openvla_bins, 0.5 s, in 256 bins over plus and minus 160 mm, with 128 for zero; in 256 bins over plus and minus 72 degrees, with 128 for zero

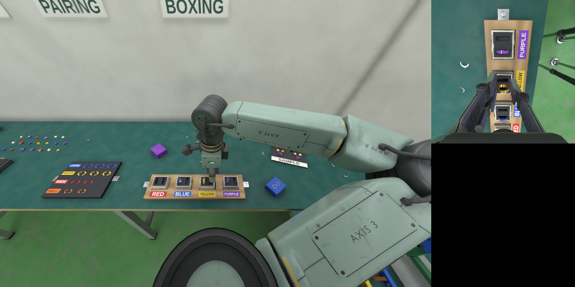R -11 107 501, 0 71 71, 0 71 -71, 23. Base. Head 0 45. Camera 506, 0 -71 -71

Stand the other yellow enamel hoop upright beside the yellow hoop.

128 140 143 128 127 127 45 128 128 128 128 128
